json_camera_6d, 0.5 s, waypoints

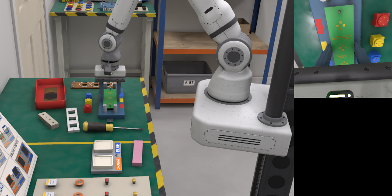R -141 -5 1454, -5 89 45, -100 0 -10, 49. Base. Camera 691, 4 -89 -45
{"arm": {"position": [-0.141, -0.005, 1.454], "rotation": [0.084, 0.456, -0.886, -0.995, -0.003, -0.096], "gripper": 0.049}, "base": [0.000, 0.000, 0.000]}

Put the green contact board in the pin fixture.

{"arm": {"position": [-0.141, -0.004, 1.454], "rotation": [0.084, 0.456, -0.886, -0.995, -0.003, -0.095], "gripper": 0.064}, "base": [0.000, 0.000, 0.000]}
